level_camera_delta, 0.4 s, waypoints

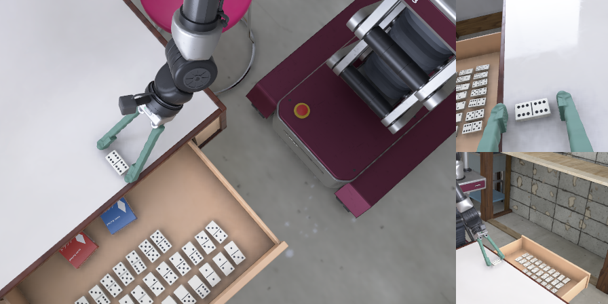R -212 918 157, -58 64 -50, -66 0 75, 68. Camera 1674, 0 98 18, 100 0 0

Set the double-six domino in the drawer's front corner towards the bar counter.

R500500500500501500439
